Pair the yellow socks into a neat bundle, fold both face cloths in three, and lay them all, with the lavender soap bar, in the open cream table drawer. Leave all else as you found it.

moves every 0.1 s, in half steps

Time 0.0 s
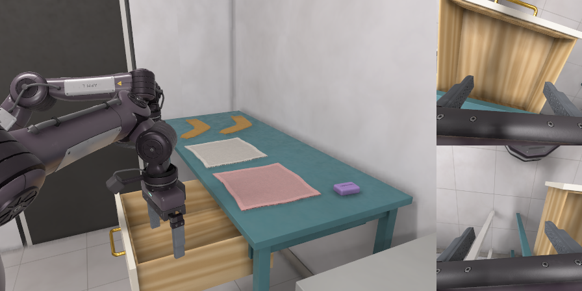C520 R471603392500600500445500584110e440531323 L445598494500600500445500584110e374536464

R497498500 L496500498
R497496500 L496498498
R497490500e503490506 L497490500e507496499
R497480500e503480506 L497480500e507484499
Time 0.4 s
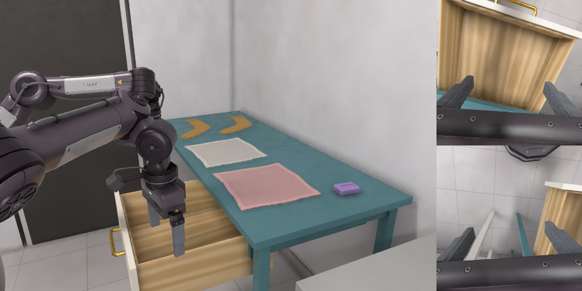C520 R471601392500600500445500584110e440530323 L446596494500600500445500584110e375535464

R497470500e503472506 L496472498e506476500
R497464500e503466506 L496464498e507470499
R497454500e501458507 L497456500e509464495
R499448499e498456507 L497450500e512462489
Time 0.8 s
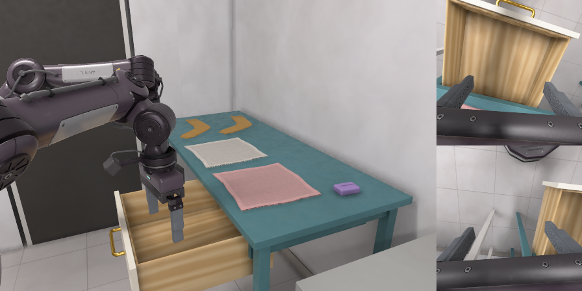C520 R471592392500600500445500584110e440522323 L446588494500600500445500584110e375527464

R499448499e498456507 L496448498e510462490
R497454500e501458507 L496454498e510464496
R497456500e501458507 L497458500e507464499
R497458500e501458507 L497458500e507464499
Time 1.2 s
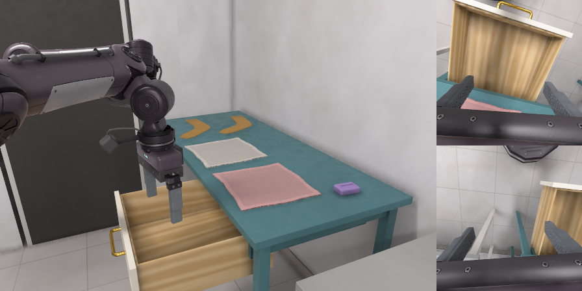C520 R471582392500600500445500584110e439512323 L446577494500600500445500584110e375517463

R497458500e503458506 L496458498e507462499
R497458500e503458506 L496458498e507462499
R497456500e503458506 L496456498e507462499
R496456498e503458506 L496456498e507462499
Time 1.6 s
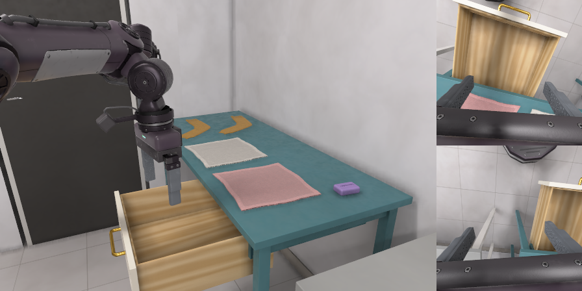C520 R471572392500600500445500584110e439502323 L446567494500600500445500584110e375507463

R497454500e503458506 L496456498e507462499
R499454499e501458507 L496458498e507464499
R499456499e501458507 L497458500e507464499
R497458500e501458507 L497458500e509464497
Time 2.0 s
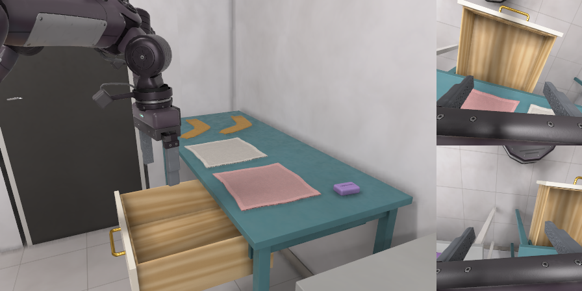C520 R471562392500600500445500584110e439493323 L446557494500600500445500584110e375498463

R497458500e503458506 L496460498e509464497
R497456500e503460506 L496458498e506464497
R497456500e501458507 L496456498e506462497
R496458498e503458506 L494458500e507462499
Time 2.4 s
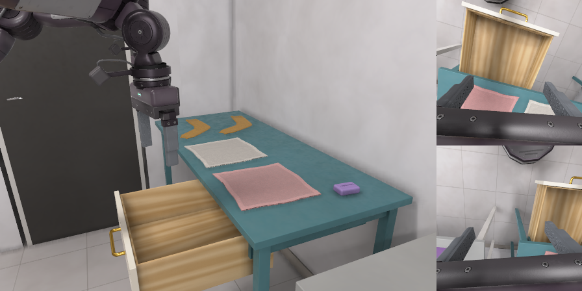C520 R471553392500600500445500584110e439483323 L446548494500600500445500584110e375488463

R496458498e503458506 L494458500e507464499
R497458500e504460507 L496458498e509464497
R497458500e504460507 L496460498e509464497
R497462500e504462507 L496466498e504464502
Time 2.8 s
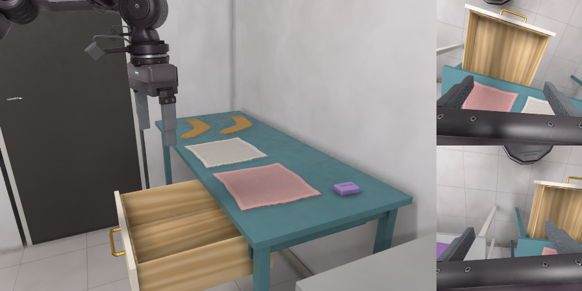C520 R471544392500600500445500584110e439474323 L446539494500600500445500584110e375479463

R497470500e507466504 L496474498e501468507
R497482500e506478506 L496482498e504480504
R497490500 L494492500e507496499
hold
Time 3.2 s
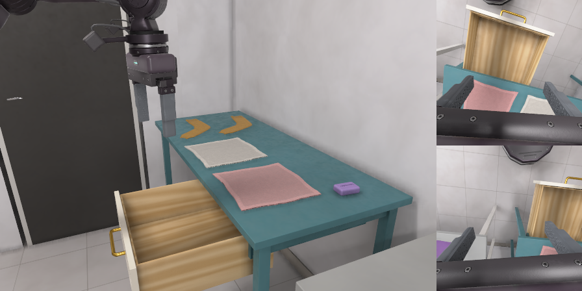C520 R471541392500600500445500584110e440469323 L445536494500600500445500584110e374473465

R497496500 L497498500
hold
hold
L480522505500500500460e481500526
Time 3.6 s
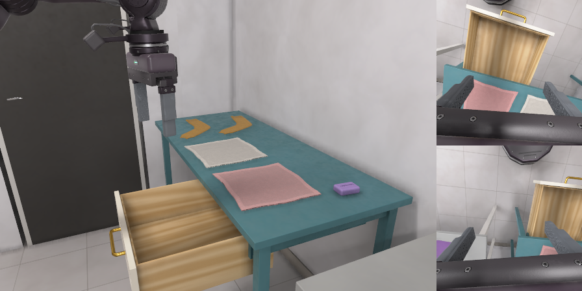C520 R471541392500600500445500584110e440469323 L445536494500600500445500584110e375473464

L464550515499500499460e455498551
L453572523499498499460e446510565
L447584526499498499500e449524571
L444594526499500499460e449534571
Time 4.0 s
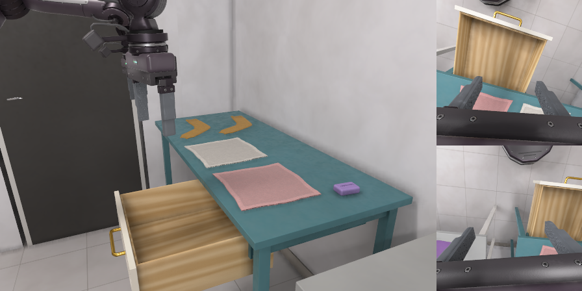C520 R471540392500600500445500584110e440469323 L435554499500600499445501583076e362475479

L440600527499500499467
L440602527499498499500e452556568
L440600527499498499500e455564563
L438600528499498499500e456572558
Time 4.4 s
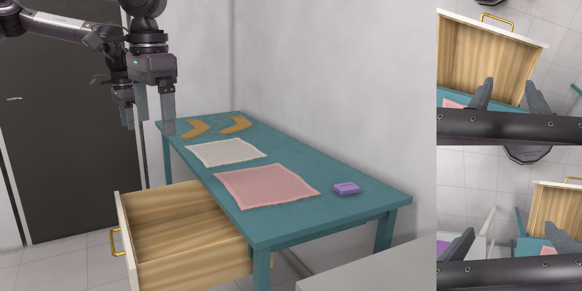C520 R471541392500600500445500584110e440469323 L424574505501600498444502583050e350486494

L440600527e456574550
L440602527499500499500e459574541
L441600525499500499500e457578536
L446588524499498499500e465564525
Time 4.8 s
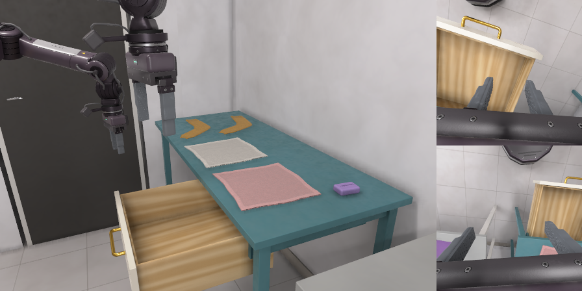C520 R471540392500600500445500584110e440469323 L409600512502600497443504582050e339503504

L451578521e470558518
L463562516e478550512
L471546511e483540508
L484522504
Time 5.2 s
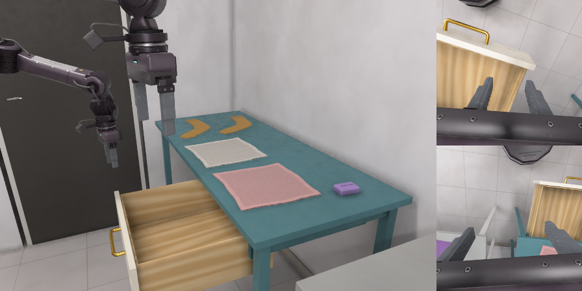C520 R471540392500600500445500584110e440469323 L402612515503600496443505582050e332514507

L494506500
hold
hold
L500496497499498499500
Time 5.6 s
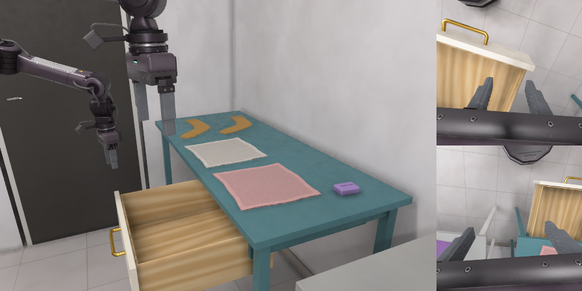C520 R471541392500600500445500584110e440469323 L402613516503600496443505582050e332515507

hold
L499498499500500500500
R500498494501498499500
R503494492504496499500
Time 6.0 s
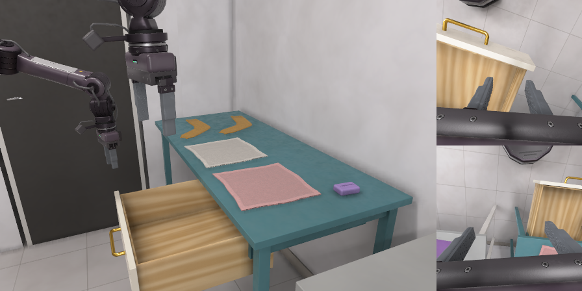C520 R471540392500600500444500583110e440469322 L402613516503600496442505581050e332515507

R507490487506492497500
R512488483506490497500
R515486481509486497500
R516482479511482495500e488504467
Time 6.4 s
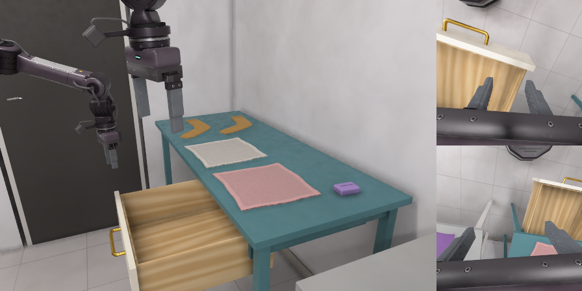C520 R474537389502600507437496577110e439470317 L402613516503600496442505581050e332515507

R516480476513480493500e484506460
R516480474516476493500e485510456
R518478472519472491500e486516450
R518478472519470488500e486522444
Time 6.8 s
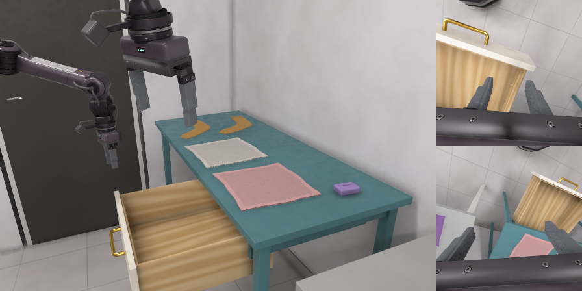C520 R478533384506598520422492562110e435472306 L402613516503600496442505581050e332515507

R513478473520466486500e486528444
R513478476523462484500e486534442
R510480482525458479500e486540442
R506480486525456477500e487548443
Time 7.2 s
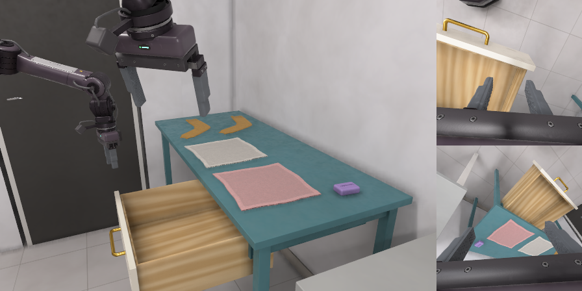C520 R481528379510591540406495534110e431480292 L402613516503600496442505581050e332515507

R503480492528452474500e490558446
R500480500529450470500e496566449
R497484508530452468500e501572455 L499498499
R498488513532456470500e507580463
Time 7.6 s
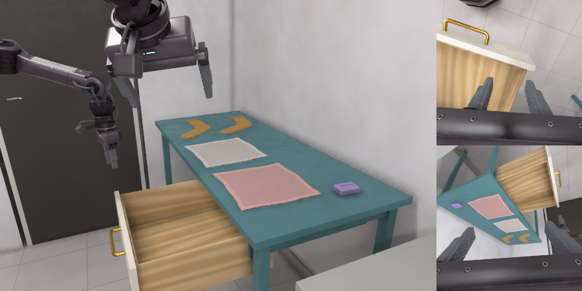C520 R481525380510579561401511502110e430495280 L402613515503600496442505582050e332515507

R498494518533462474500e515588475
R498502527533466477500e523592486
R496506540533468480500e531592498
R487506553532470481500e538588514
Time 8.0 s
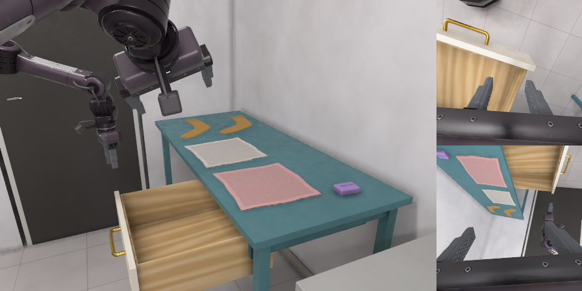C520 R482525386503559581407532481110e435517276 L402613515503600496442505582050e332515507

R477504566530468482500e542584526
R470508578529468487500
R464520587521474496500
R461542592512478510500e558564569
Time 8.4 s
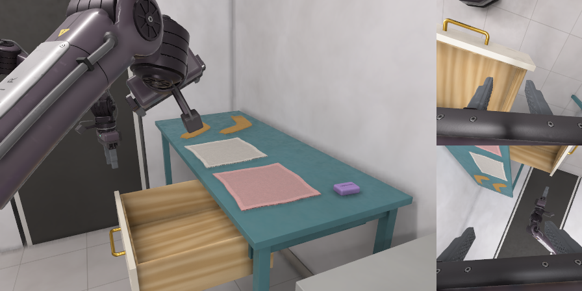C520 R475529407485540590417544467110e445534285 L402613515503600496442505581050e332515507

R458556595502482520500e553552576
R447564598495482521500e552540583
R433566597490480521500e549530589
R420568596484478515500e546518594
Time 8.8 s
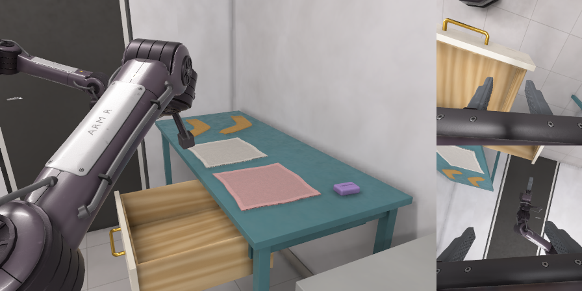C520 R463544429465540585417529452110e457543303 L402613516503600496442505581050e332515507

R409568590481478509500e542508599
R402570583479478504500e534498600
R399572571476476498500e529488603
R401574556473476492500e523478600
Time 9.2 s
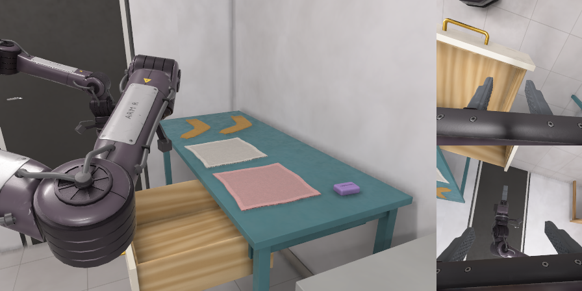C520 R441560447450554568428517433110e464543325 L402613516503600496442505581050e332515507

R408578543472478488500e516472598
R416580531474480484500e509470594
R426580518472480480500e502462589
R440580507472482477500e497458583
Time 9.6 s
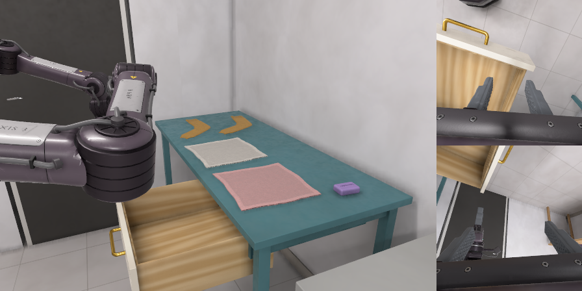C520 R425576454449571549440511421110e467536346 L402613516503600496442505581050e332515507

R455576499475484474500e492456579
R469574491475486471500e487458576
R486568486478486468500e486456569
R498562483480488470500e482460562
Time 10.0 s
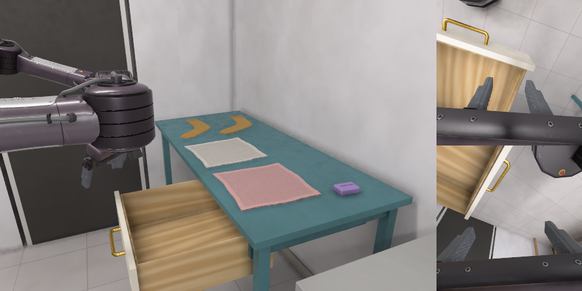C520 R418595453464590526453507412110e464527362 L402613516503600496442505581050e332515507

R508554482482490470500e482464553
R516546479484492471500e481466546
R523542481485494473500e478466543
R527534482488494473500e478468538
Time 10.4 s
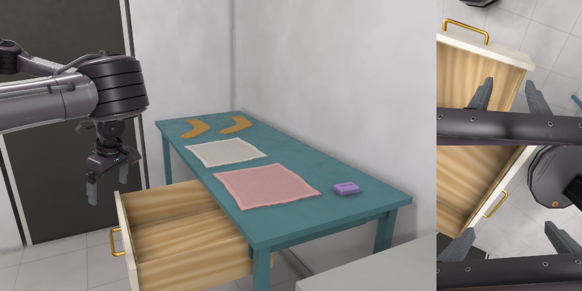C520 R422606449483598513460505409110e460519372 L402613516503600496442505581050e332515507

R527524482491494476500e479474531
R526518486492496480500e479482531
R524514488492496483500e482484525
R520510489495496486500e485486519
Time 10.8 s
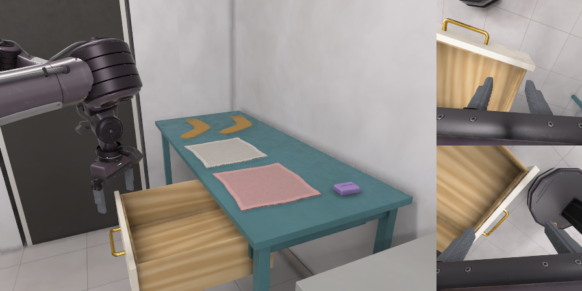C520 R428610446498600506464505407110e456514378 L402613516503600496442505581050e332515507

R514506492496498490500e490490512
R509502495499500493500
R503500494
hold
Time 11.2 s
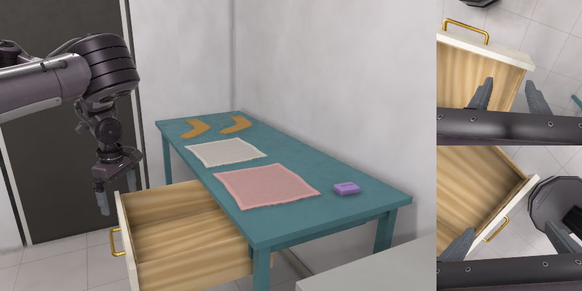C520 R430610446502600505464505407110e454512379 L402613516503600496442505581050e332515507

R500498497
hold
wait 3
R497498494
hold
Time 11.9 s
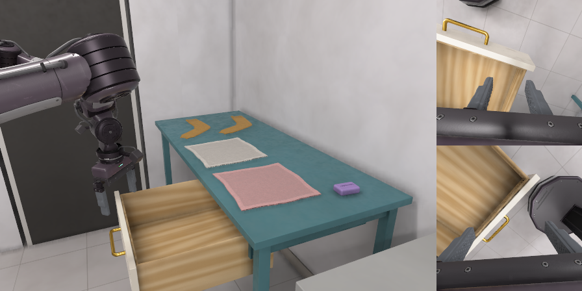C520 R430610446502600505464505407110e454512379 L402613516503600496442505581050e332515507

hold
hold
B501501500
B502503499
B504507498
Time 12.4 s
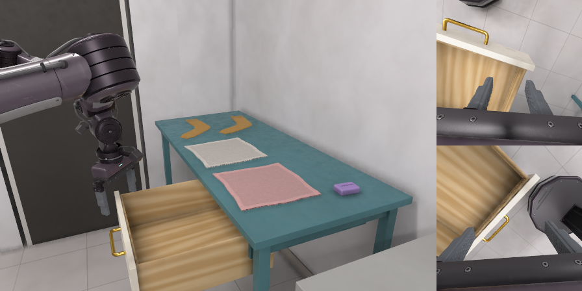C520 R430610446502600505464505407110e454512380 L402613516503600496442505582050e332515507

B506510498
B508514497
B510517496
B513520495
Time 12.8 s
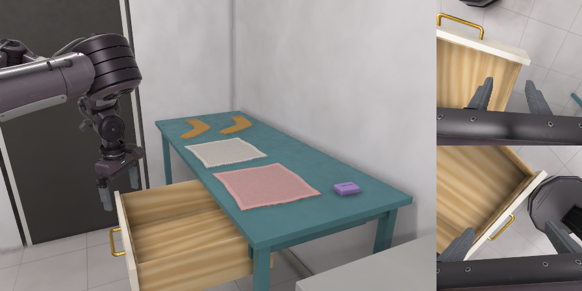C520 R430610452502600505463505407110e454512386 L403613523503600496443505582050e333515514

B515523494
B516526494
B518529493
B520532492
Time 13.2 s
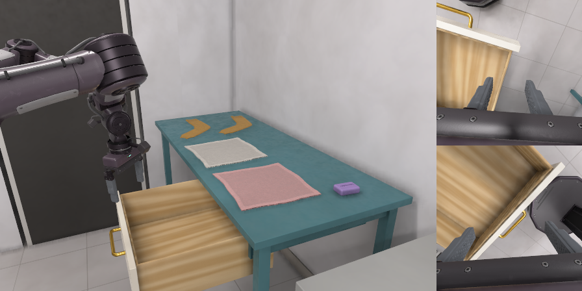C520 R431610464502600505461505408110e454512397 L406613535503600496445505583050e335515528

B521535491
B523537491
B525540491
B526542490
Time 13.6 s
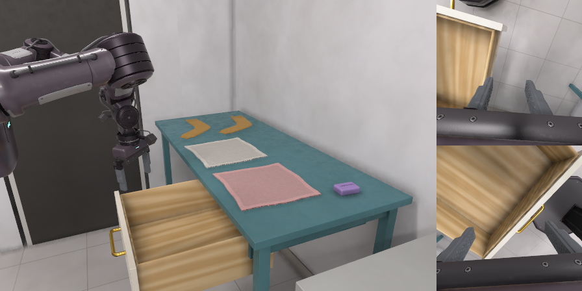C520 R433610481502600505459505409110e454512414 L410613553503600496447505585050e339515548

B527544489
B529547489
B531549488
B532551487
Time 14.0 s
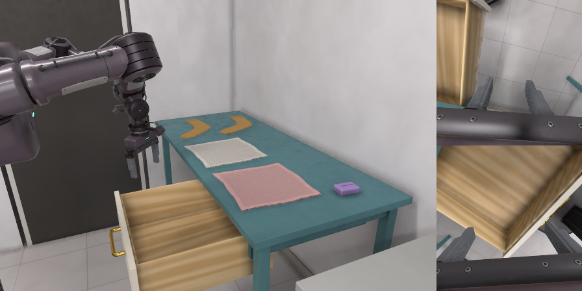C520 R436610503502600505456505411110e455512434 L415613575503600496450505587050e345515573

B532552487
B533554487
B535555487
B536557486
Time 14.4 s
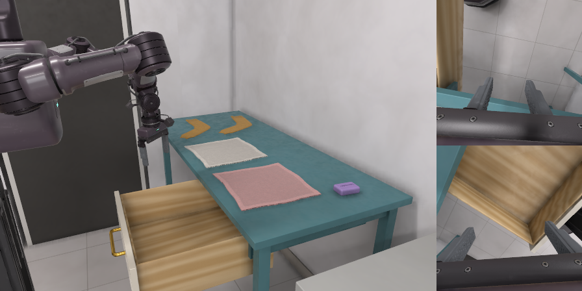C520 R441610527503600505452505412110e457512458 L423613600502600495454505589050e353515601

B536558486
B536558486
B537559486
B538560485
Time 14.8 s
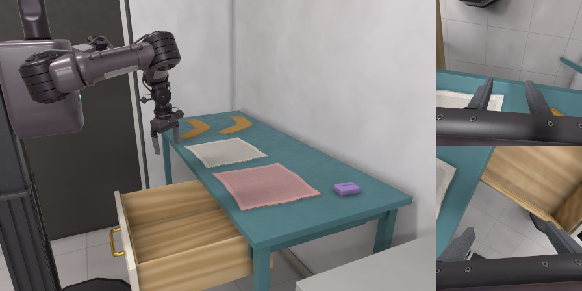C520 R447610554503600504448505415110e460512484 L433613628502600495458505590050e362515632

B538560485
B538560486
B537560486
B537560485
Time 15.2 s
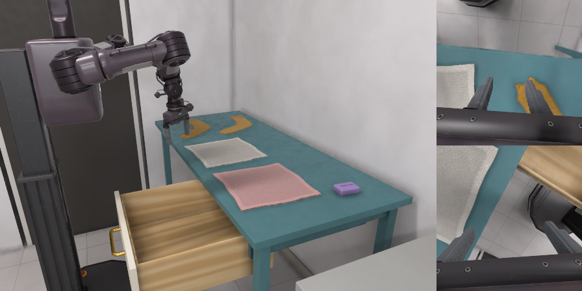C520 R455610581503600504444505417110e465512511 L444613656502600495462505592050e374515663

B537559485
B537559486
B537558486
B536557486
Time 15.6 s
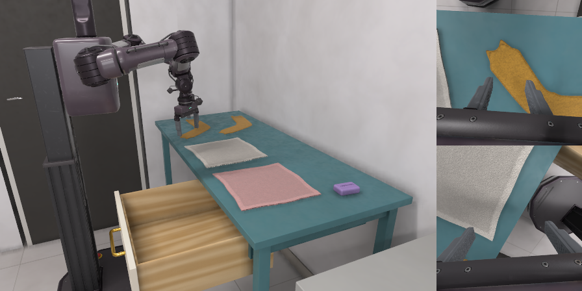C520 R464610608503600504441505420110e470512537 L456613683502600495466505594050e386515693

B535556486
B535556486
B534554487
B532552488
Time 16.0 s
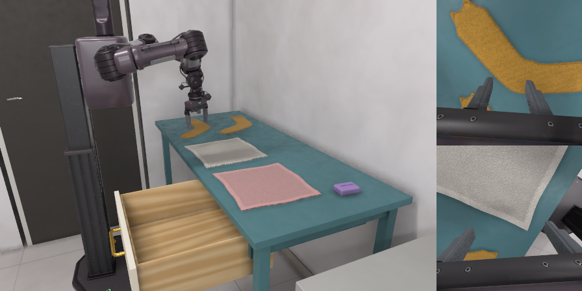C520 R474610632503600504437505422110e477512561 L469613707502600495470505595050e400515720

B531550488
B530548488
B529546488
B528544489
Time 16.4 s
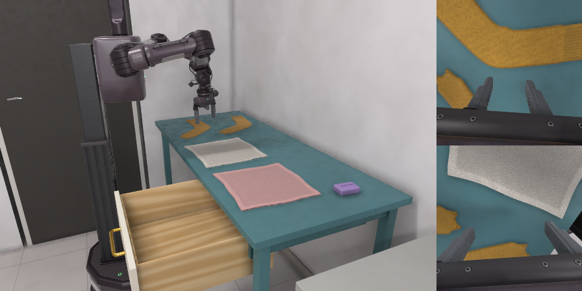C520 R483610653503600504434505425110e483512581 L481613728501600495474505596050e412515744

B526542490
B524540491
B523537491
B521534492
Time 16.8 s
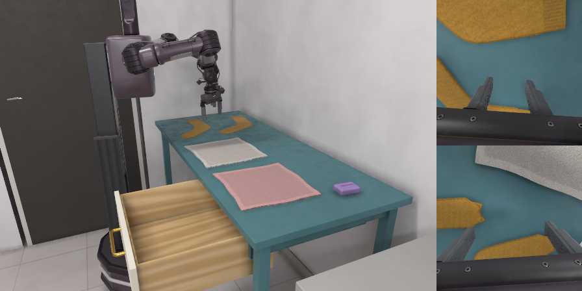C520 R491610670504600504432505427110e489512598 L491613745501600495477505597050e423515763

B519531492
R499498496 B518528493
B516525494
B514523495
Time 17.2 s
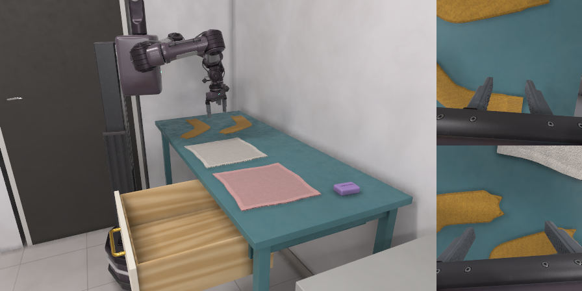C520 R496610680504600504431505428110e494512610 L498613756501600495479505598050e431515776

B512520495
B510516496
B507512497
B505509498
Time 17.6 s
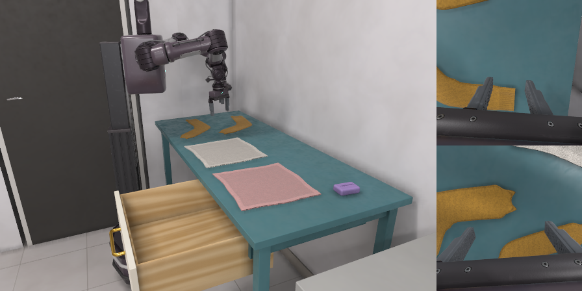C520 R500610688504600504430505429110e496512617 L503613763501600495480505598050e435515784

R497498494500500500500 B504506498
R497498497 B502503499
hold
hold
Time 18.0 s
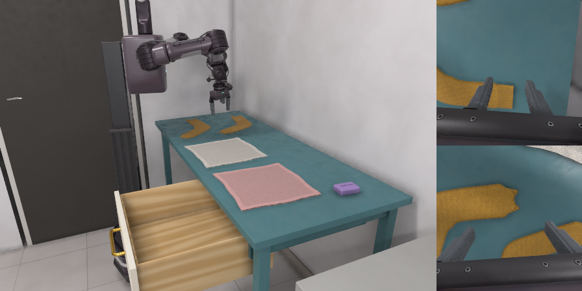C520 R501610690504600503429505429110e497512619 L504613765501600495480505598050e437515785

R506526500500500500460 L515504505
R513554505500498500460 L535514514
R515560505500498500460 L556524521
R513548502501498499500 L569530526500498500500
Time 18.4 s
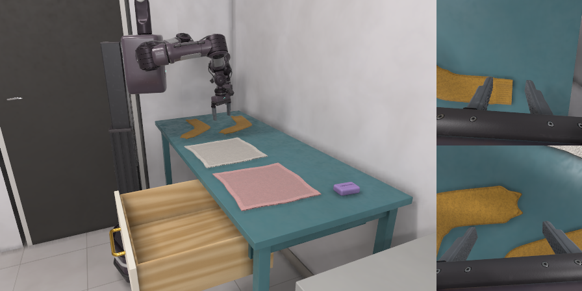C520 R503618691503600503430505429103e497518622 L510615767501600495480505598050e444517782

R506526500501498499460 L567528524
R500506497500500500468 L559522521
L543516517
L529510511
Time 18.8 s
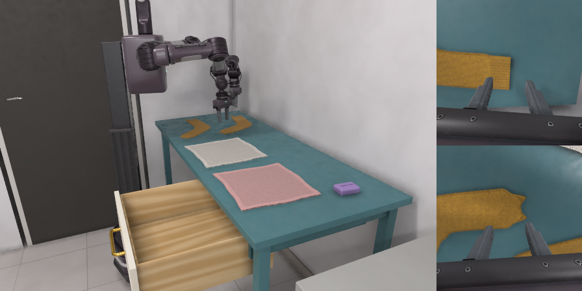C520 R505623691503600503430505428050e497520623 L526622773501600495480505598050e456521774

L514504506
L503500500
hold
hold
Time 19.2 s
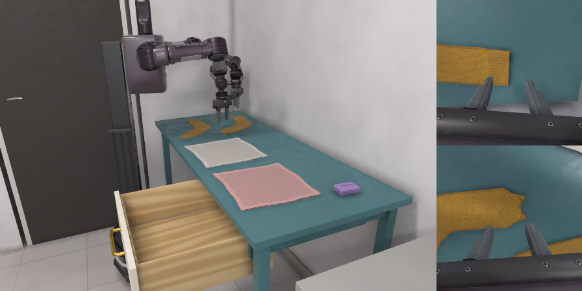C520 R504623691503600503430505428050e497520623 L528623775501600495480505598050e458522772

R497498497
hold
L496496496
hold
L494496497
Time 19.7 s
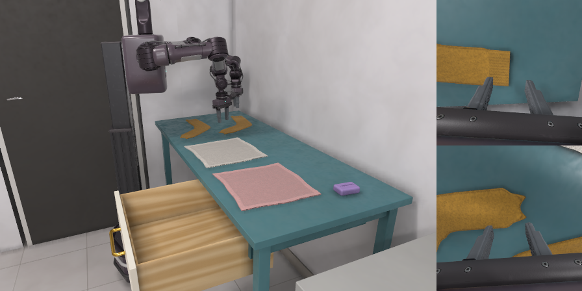C520 R504623691503600503430505428050e497520622 L528623774501600495480505598050e458522772

hold
hold
hold
R500524492 L500522492
R502548484 L503548483
